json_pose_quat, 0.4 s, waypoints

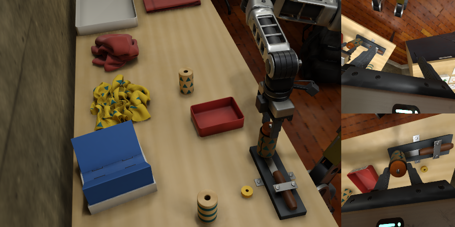R 428 -118 135, 0 0 -100, 28 96 0, 44. L 306 153 352, 0 0 -100, 0 100 0, 110. Base. Camera 917 348 846, -28 -65 -71, -88 46 -7
{"right": {"position": [0.428, -0.118, 0.135], "rotation": [0.001, 0.143, 0.990, 0.000], "gripper": 0.044}, "left": {"position": [0.306, 0.153, 0.352], "rotation": [0.000, -0.001, 1.000, -0.001], "gripper": 0.110}, "base": [0.000, 0.000, 0.000]}

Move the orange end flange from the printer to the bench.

{"right": {"position": [0.428, -0.118, 0.139], "gripper": 0.029}}
